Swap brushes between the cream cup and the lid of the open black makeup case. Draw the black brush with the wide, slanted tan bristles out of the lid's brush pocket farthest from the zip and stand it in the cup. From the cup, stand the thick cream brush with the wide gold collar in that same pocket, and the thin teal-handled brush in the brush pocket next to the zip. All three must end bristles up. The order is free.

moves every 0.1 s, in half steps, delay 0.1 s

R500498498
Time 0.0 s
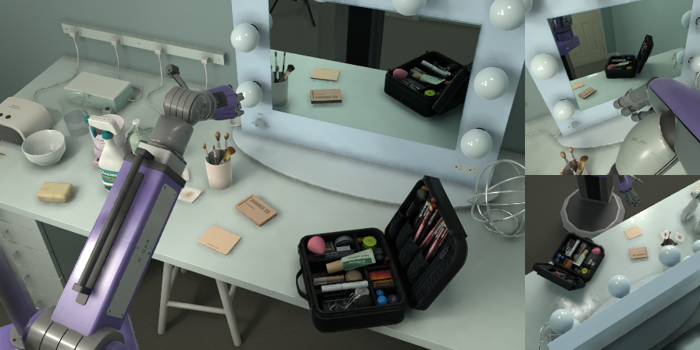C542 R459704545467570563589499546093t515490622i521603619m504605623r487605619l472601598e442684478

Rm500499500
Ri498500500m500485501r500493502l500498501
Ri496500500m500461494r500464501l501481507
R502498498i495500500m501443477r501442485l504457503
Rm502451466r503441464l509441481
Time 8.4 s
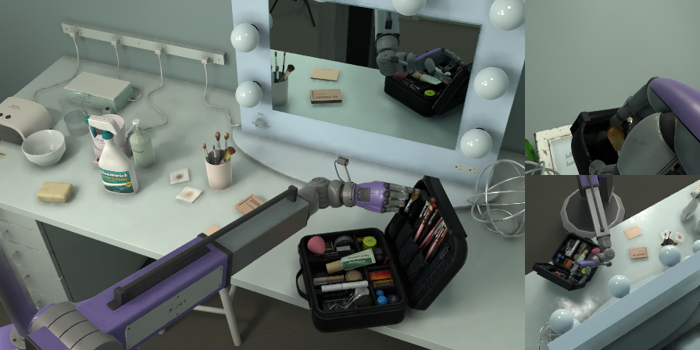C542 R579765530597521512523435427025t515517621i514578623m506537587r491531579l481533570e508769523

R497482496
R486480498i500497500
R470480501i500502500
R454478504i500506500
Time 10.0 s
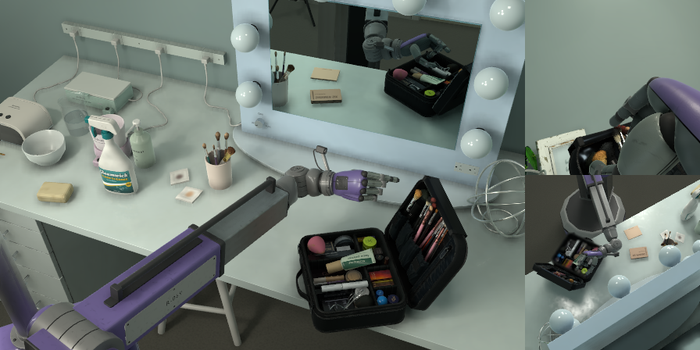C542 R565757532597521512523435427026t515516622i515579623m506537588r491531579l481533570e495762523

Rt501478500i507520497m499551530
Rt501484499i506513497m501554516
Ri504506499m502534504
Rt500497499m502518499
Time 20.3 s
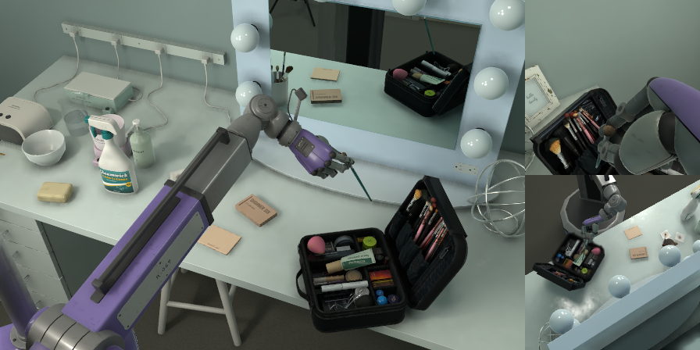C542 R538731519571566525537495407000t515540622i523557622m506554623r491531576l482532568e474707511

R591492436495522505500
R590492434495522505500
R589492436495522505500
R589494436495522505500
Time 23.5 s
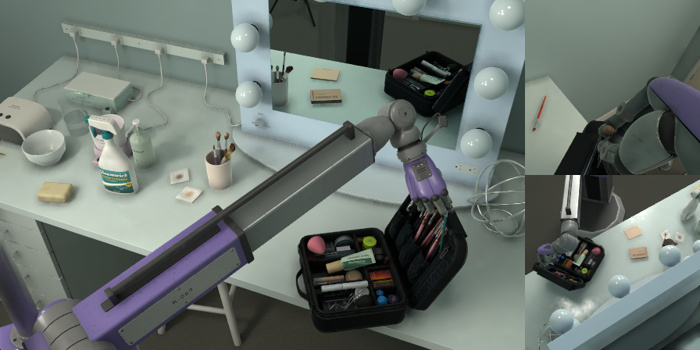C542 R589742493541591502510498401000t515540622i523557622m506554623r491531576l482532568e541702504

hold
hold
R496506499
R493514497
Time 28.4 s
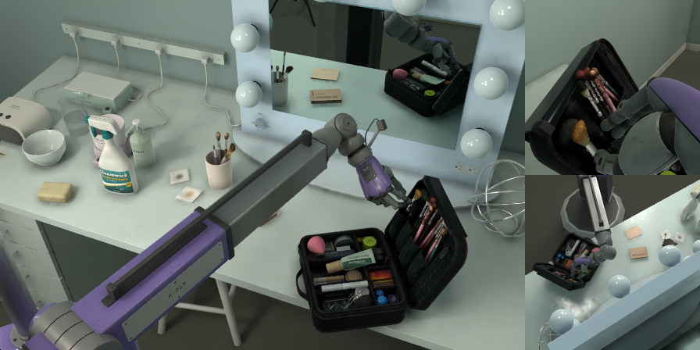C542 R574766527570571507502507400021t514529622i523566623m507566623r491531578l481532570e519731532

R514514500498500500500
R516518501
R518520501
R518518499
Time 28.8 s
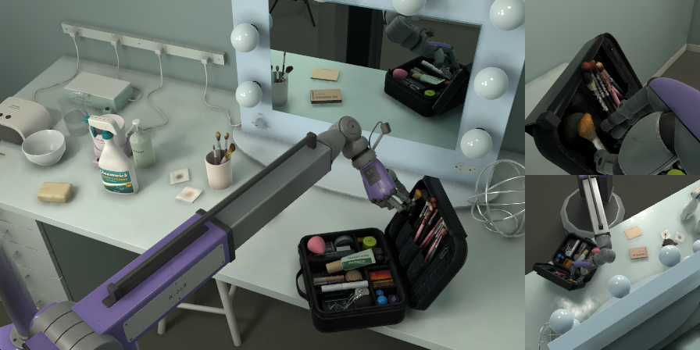C542 R577770527570571506502506400021t514529622i523566623m507566623r491531578l481532570e521734533

R514512498
R508506499
hold
hold
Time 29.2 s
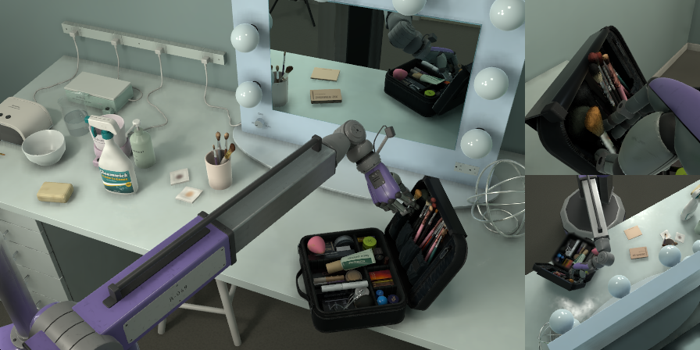C542 R580772528570571506502506400020t515530622i523566623m507566623r491531578l481532570e524737534

Rt501502500i500496499m500498500
Rt500505500i500493499m500495500
hold
Rt500504500m500495500
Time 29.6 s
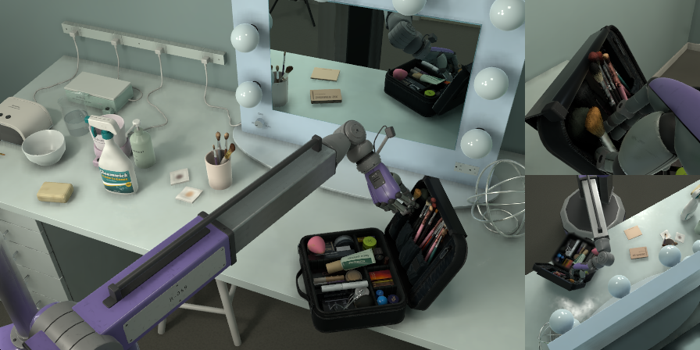C542 R580772528570571506502506400013t515533622i523561623m507563623r491531578l481532570e524737534

Rt501504499i500501500m500498499
Rt502517493i499493498m499491496r500499497l501500499
Rt504527487i498487496m499486494r501499496l502499496
Rt503521489
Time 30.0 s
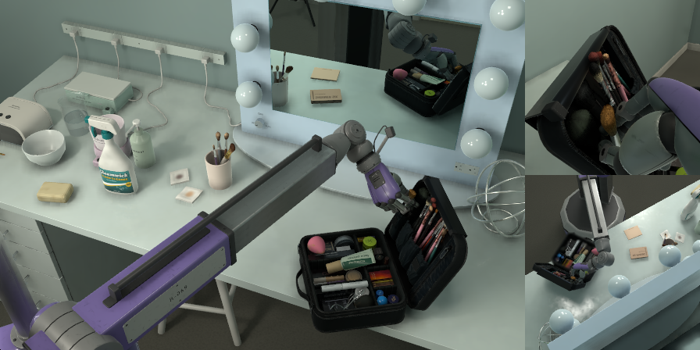C542 R580772528570571506502506400000t515543619i523557622m506555620r491531577l482532569e524737534

Rt502511495i499492498m500496499r500499496l502500496
Rt502511495m499495498r500499496l501500496
Rt502508497i499494498m500497499r500499496l501500496
Rt501504499i499497499m500499500r500499496l501500496
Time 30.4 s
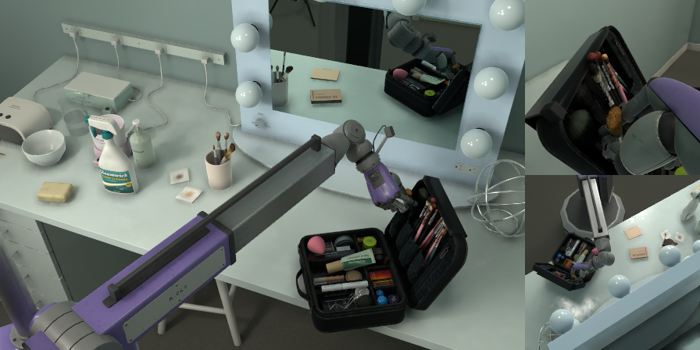C542 R579772528570571506502506400000t515546618i523555621m506553620r492529571l483531562e524737534

Rt501501501i500499500m500501501r500499496l501500496
Rt500499501i501500500m500501501
Ri500499500r500500499l500500501
Rt500501499i500499500m500499499r500501502
Rt500500499i499500500m500500499
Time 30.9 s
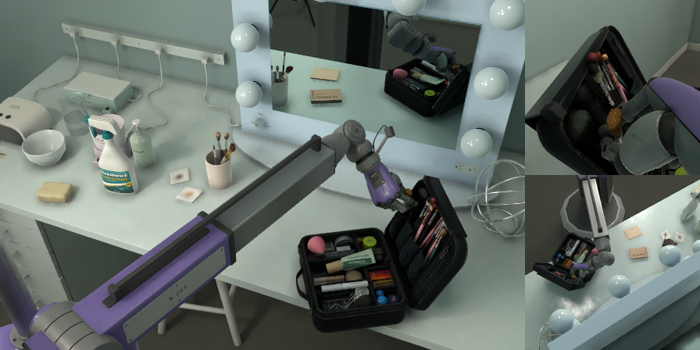C542 R579772528570571506502506400000t515544620i524556621m506554622r492529569l484531559e524737534

Ri500501500
Rt500499499m500502500l500500501
Rt500498500i500502501m500502500
R502498498t500493501i500507502m500506501r500500501l500500502
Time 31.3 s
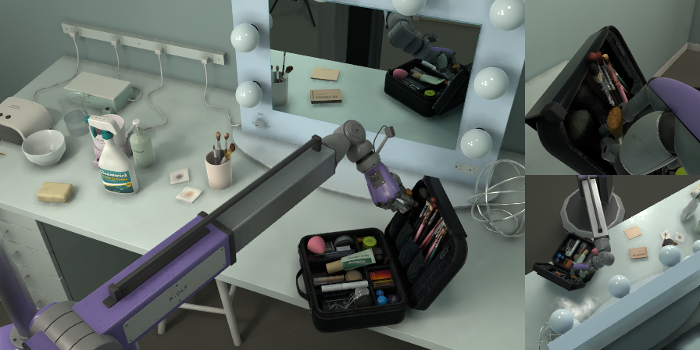C542 R580772528570571506502506400000t515543619i523557622m506555621r492530570l483531561e524737534

Rt500489502i500510501m500509501r500501503l499501504
Rt500490502i500509500m500508501l499501505
Rt500493502i500503500m500505501r499501503l499501505
Rr499501503
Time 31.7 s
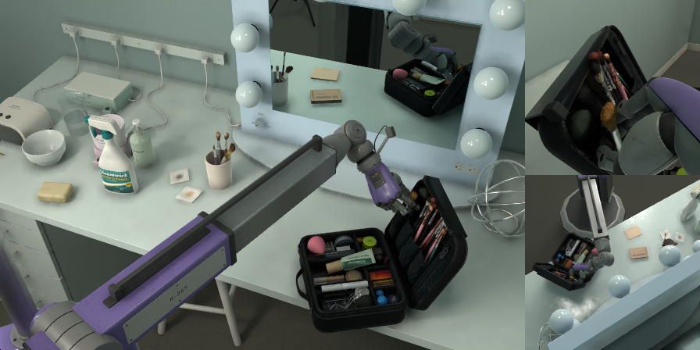C542 R580772528570571506502506400018t515532621i523567623m506564622r492530573l482532565e525737534

Rt500498501m500501501r499501503l500501502
R497496496l500501502
Rt501498500m500501500r500500502
R496496499
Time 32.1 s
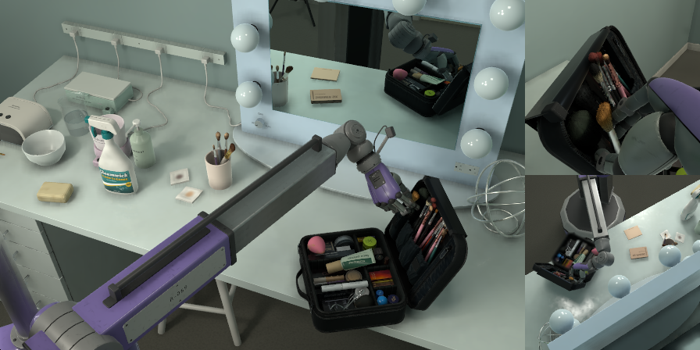C542 R580772527570571506502506400021t515530622i523566623m506566623r491532577l482533568e524737533

R498496498t500499500l500500501
Rl500500502
hold
hold
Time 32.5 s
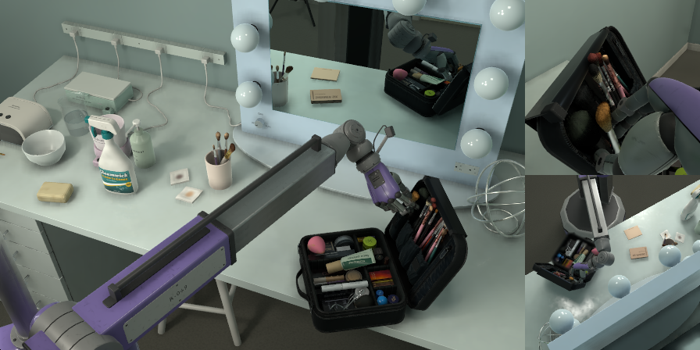C542 R579772527570571506502506400021t515529622i523566623m506566623r491531578l482533570e524736533

R497498496501500496500
R495498495502500489500t500499501
R491498493505502483500
R491500493507502481500
R491500493507502483500
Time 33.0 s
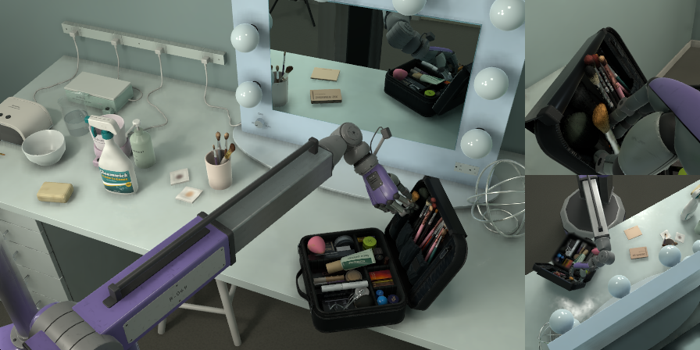C542 R579772527575566507502508400022t515528622i523566623m506566623r491531578l482533570e521738532

R493500495506502489500t500501499
R495498497503500493500
hold
R500498498500500500500
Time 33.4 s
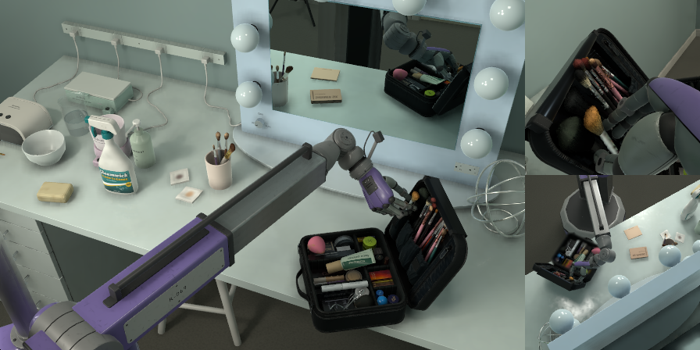C542 R578772526580559508502511401022t515529622i523566623m506566623r491531578l482533570e518741531

hold
Rt500501500i500498500m500499500
Rt500504500i500495499m500496500
Rm500496500
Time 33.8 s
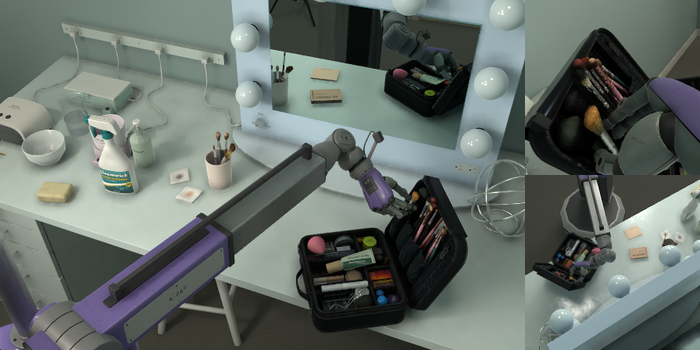C542 R578772527580559508502511401021t515530622i523566623m506566623r491531578l482533570e518741531

Rt500504500i500496499m500496500
Rt500504500i500499500m500496500
Rm500496500
hold
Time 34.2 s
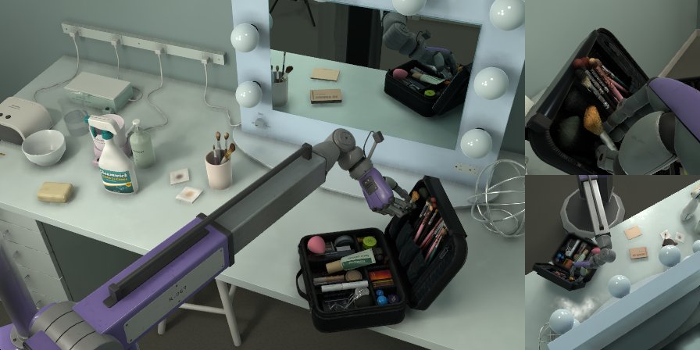C542 R578772527580559508502511401011t515535622i523561622m506561623r491531578l482533570e518741531

Rt500499500i500499500m501500500
hold
hold
Rm499500500
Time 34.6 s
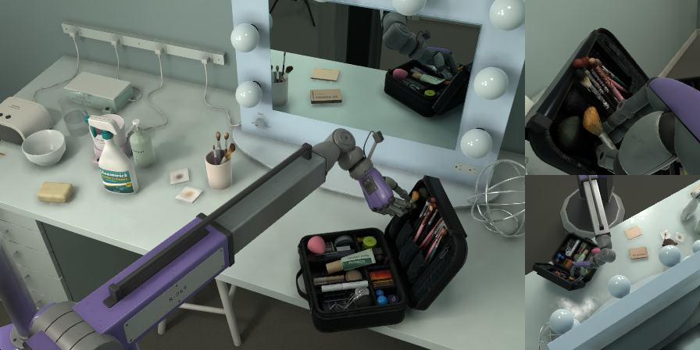C542 R578772527580559508502511401010t515534622i523560622m507560623r491531578l482533570e518741531

hold
Ri500499500
hold
hold
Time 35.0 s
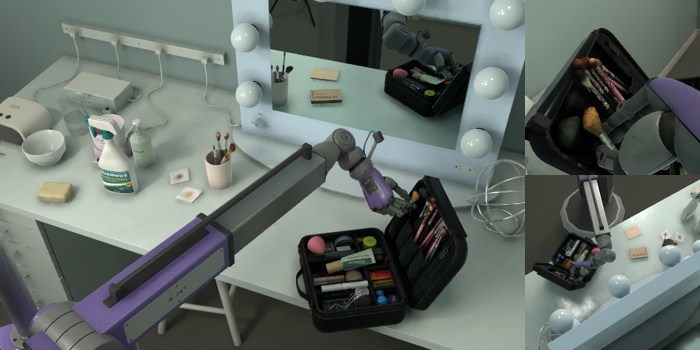C542 R578772527580559508502511401010t515534622i523560622m506560623r491531578l482533570e518741531

Rt500501500i500503501m500499500
Rt502517493i499495498m500491496r500499497l501499499
Rt504531484i498486495m499484492r500499496l501499496
Rt505533481i497482494m499482490r500499496l502499496
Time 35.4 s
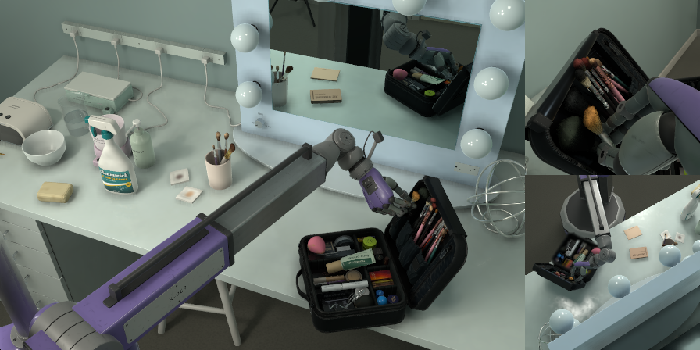C542 R578772527580559508502511401005t515538621i523560622m506558622r491531577l482532569e518741531

Rt505531483r500499496l502500496
Rm500485492r500499496l501500496
Rt504528485i499484495m500487494r500499496l501499496
Rt503523488i499488496m499490496r500499496l501499496
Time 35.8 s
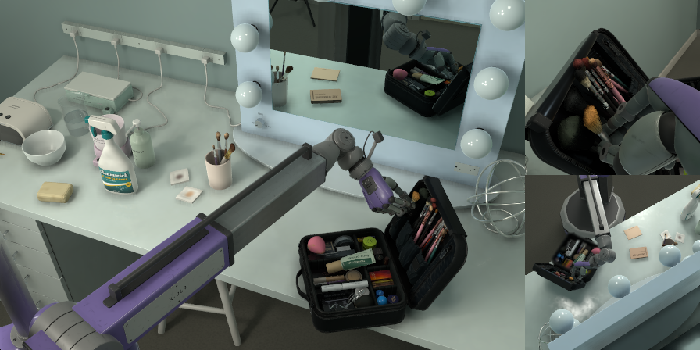C542 R578772527580559508502511401003t516539621i522559622m507555621r491530573l483531563e518741531

Rt501518492i499492498m499495498r500499496l501500496
Rt500512495i499496499m501499500r500499496l500500497
R499492496t500507497i500498499m501502501r500499496l500500498
R501484496t499505498i500499500m501502501r500500496l500500498
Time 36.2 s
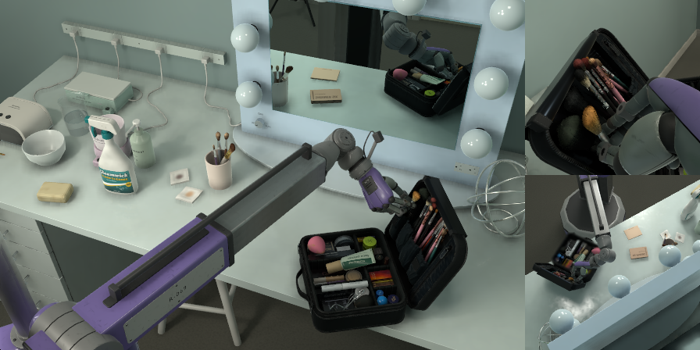C542 R578772527580559508502511401004t516538621i523559622m506555621r492528568l484531558e518741531

R503468493t499504499l500501500
R505452493t500506498i500496499m500499500l500500501
R507436491t501511496i499494499m499496499r500501498
R508424488r500501497l501500500
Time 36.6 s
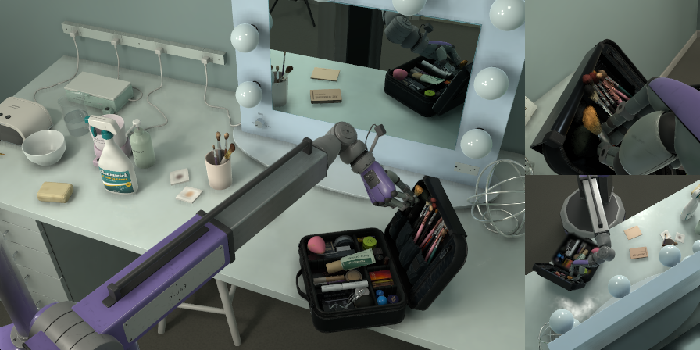C542 R579765526580559509502511401005t515538621i524560622m506557622r492528566l483531557e519736530

R508418487t501511495i499493498m500496498
R502416488t501511496i499492498m500495498
R482422489t501510496i499493498m500497499
R458430493500498498500t501512496i499491498m500496499l500500501
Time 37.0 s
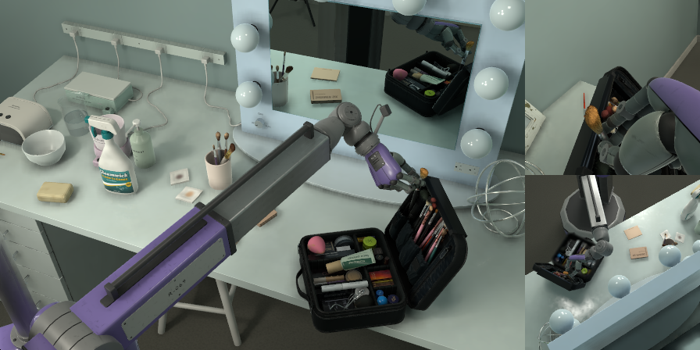C542 R580748524580559509502511401003t515539621i524560622m506555622r492529565l483531556e520722529

R432446503499494496500t502510496i499493498m500497499r500500498
R416462518499490496500t500494503i501502501m500504502r500501509l500501511
R404478534499484496500l500501511
R402490545501480496500m500504501
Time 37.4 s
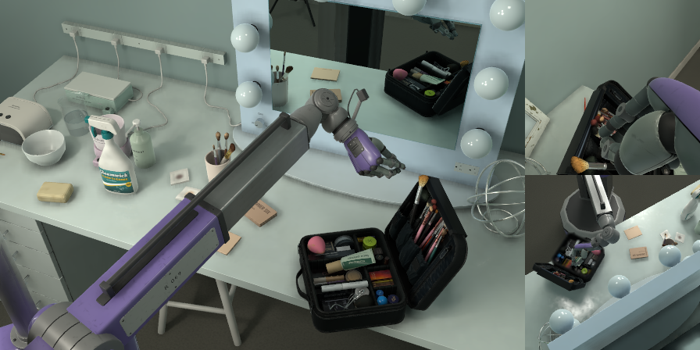C542 R565739526581558513508511401000t515542621i523557622m506556622r492529570l483531562e507713528

R431496534502484498500r499501503
R472496515r499501503l500501502
Rr499501503l500501502
R502498498500500500500l500501502
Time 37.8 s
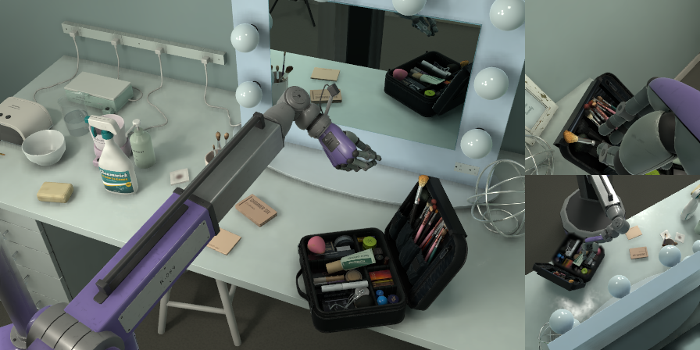C542 R554738533580556520517511402006t515537622i524559622m506559623r491531577l482532567e492713529

Rr500500501l500500502
hold
Rt500498500i500501500m500501500
R505504495496498499500t500495500i500504501m500504500l500500501
R513512492491498497500t501492500i500507501m500507500
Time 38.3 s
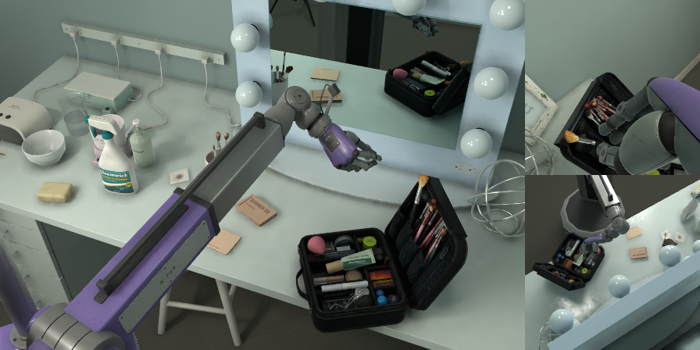C542 R554738533580556520517511402006t514537622i524559622m506559623r491531579l482532569e493713529

R524526488483496493500m500506500l500500501
R534536484476494490500
R540544483472492489500
R543548481468490489500
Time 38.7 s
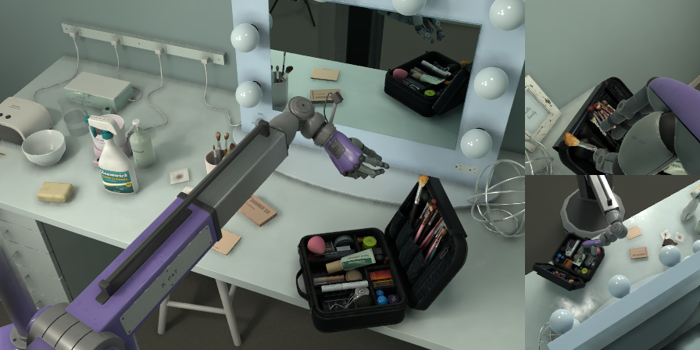C542 R559743531582555516520499402021t515530622i524565623m506566623r491531579l482532570e495721529

R543548481468490489500
R544546483472492489500
R544542486478494491500
R545536490485496494500
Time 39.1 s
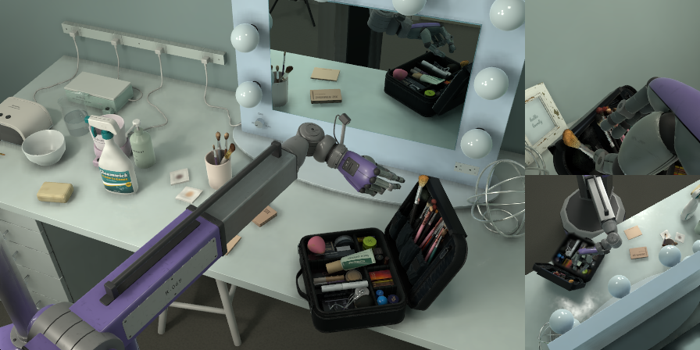C542 R568753527585551510525475407021t515529622i524566623m506566623r491531579l482532570e501737527

R544528495491498495500
R538522498
R531518501
R524514500
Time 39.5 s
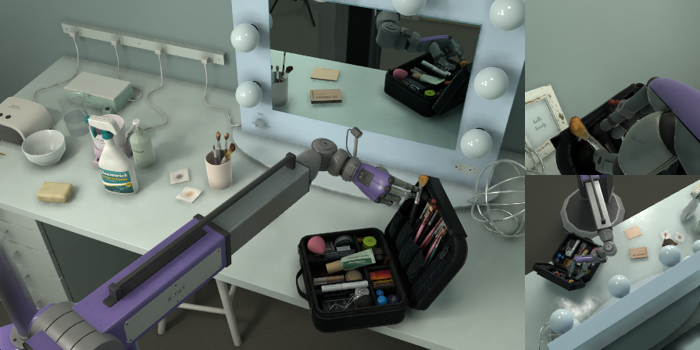C542 R577760526587549507526467409021t515529622i524566623m506566623r491531579l482532570e509745527

R516508499
R510502498
R504498497
hold
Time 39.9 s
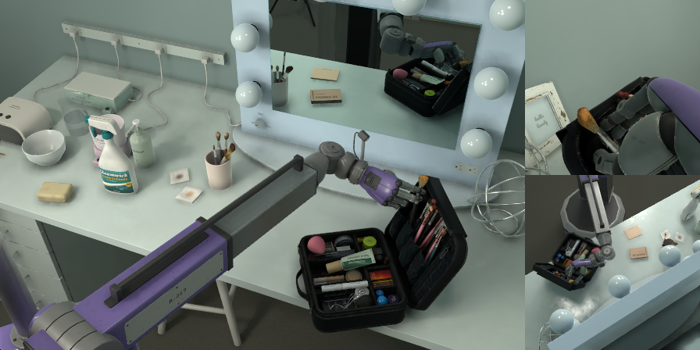C542 R582763527587549507526467409021t515529622i524566623m506566623r491531579l482532570e513747528

hold
Rt500504499i500496499m500498500
Rt500507500i500493499m500495500
hold
Rt500505500m500495500
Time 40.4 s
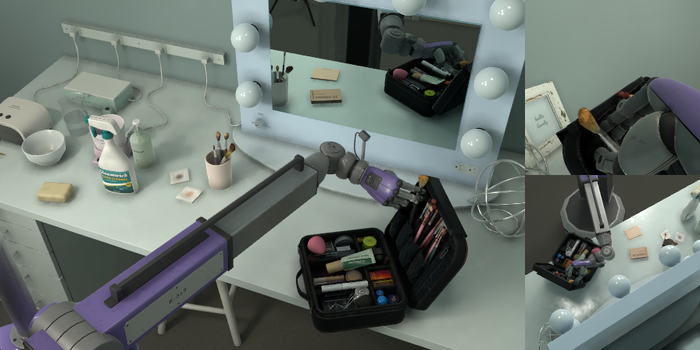C542 R582763527587549507526467409015t515532622i524562623m506564623r491531579l482532570e513747528

Rt500501499i500501500m500499500
Rt500505498i499499500m500498499r500500497l501500499
Rt500505498i499498500m500498499r500499496l501499497
Rt500505498i499497499m500497499r500499496l501499496
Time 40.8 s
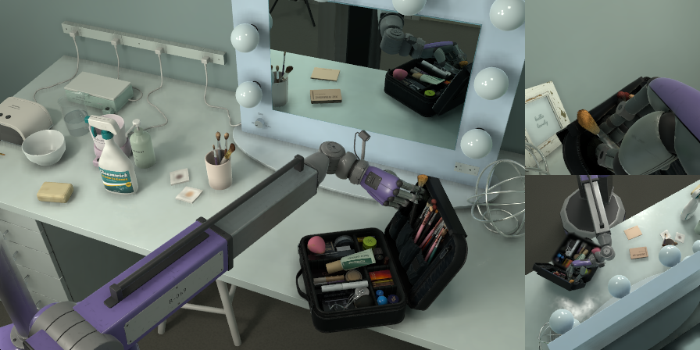C542 R582763527587549507526467409009t515536622i524560622m506560623r491531578l482532570e513747528

Rr500499496l501499496
Rr500499496l501500496
Rr500499496
Rr500499496l501500498
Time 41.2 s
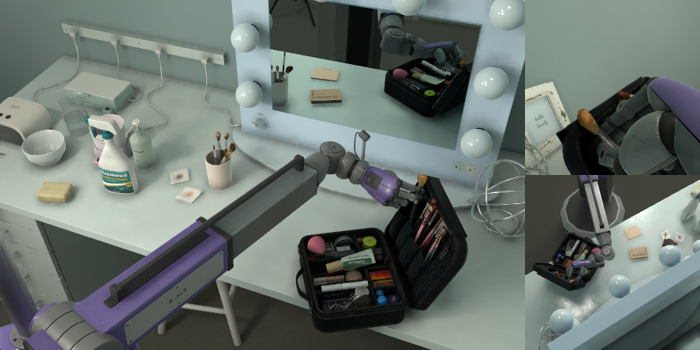C542 R582763527587549507526467409007t515537621i523559622m506559622r491530573l483531564e513747528

R495496497502498498500r500499496
R491490497503496493500
R488480502502496489500
R489466506502496489500
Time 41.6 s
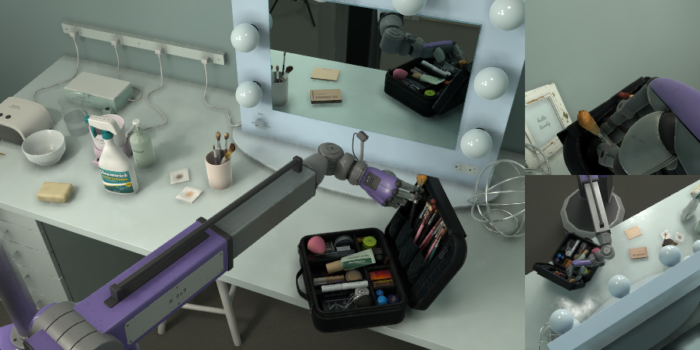C542 R581762527588547509527468409007t515537621i523559622m506559622r491529570l483531562e512748527

R496454511503498493500r500500497l501500500
R501442516501498496500
R503438520t499496502i501506501m500501501r500502508l499502509
R499436520t499497502i501502501m500500501l499502510
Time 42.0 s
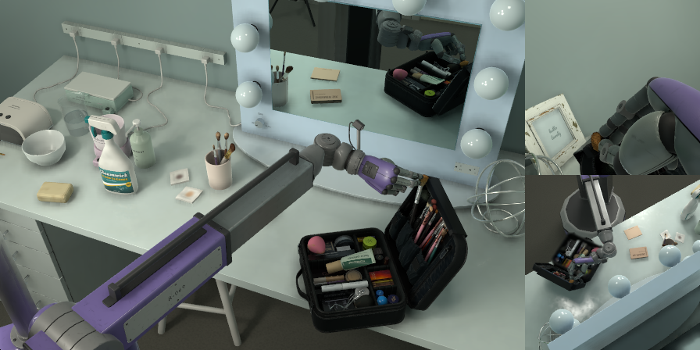C542 R580752530590543511527467409001t515541620i523558622m506557622r492529570l483531561e510742528

R482436515m500500501
R461438509
R436448507502496500500i500498499
R421460511502494500500
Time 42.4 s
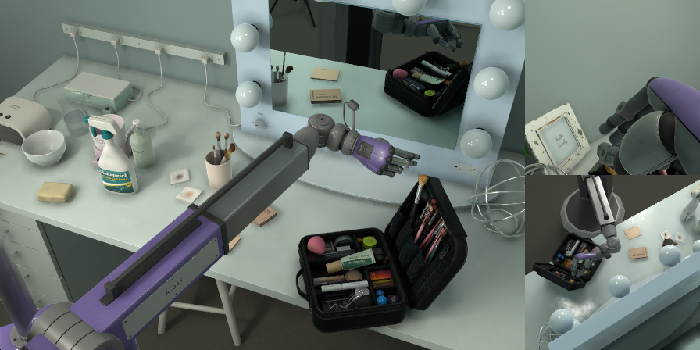C542 R575739534590543512527467410006t515538622i524559622m506558623r492531578l482532570e507731531

R439478512500494500500i500499500
R474490504500496500500
hold
hold
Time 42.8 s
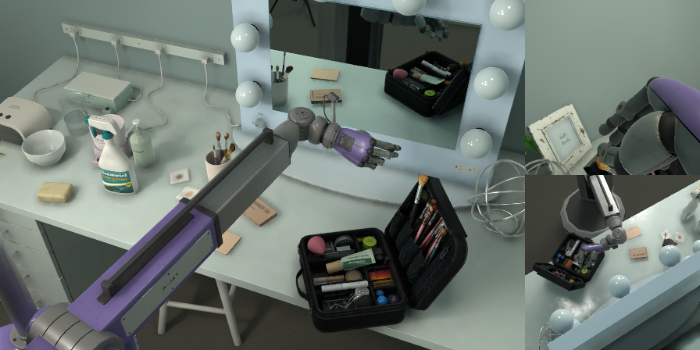C542 R565736536589543515531468410005t515537622i524558622m506558623r492531578l482532570e496727531

hold
R501508494500502500500t500498500i500501500m500502500
R504522487t500495500i500505501m500506500
R509540478498504498500t500492500i500508501m500508500
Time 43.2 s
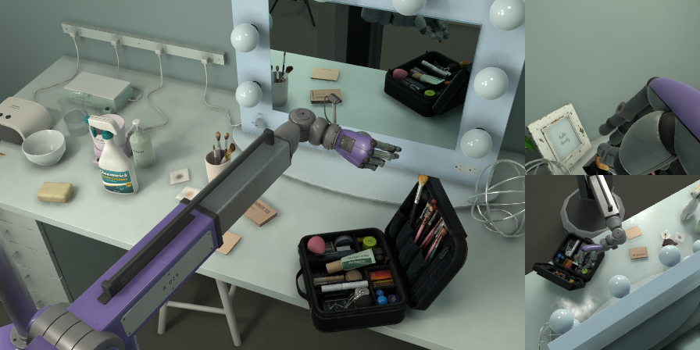C542 R566737535589543515530468410007t515536622i524559622m506559623r492531578l482532570e497727531

R513558471498508498500
R517570469496510499500
R521570468496510501500
R526562473498508500500
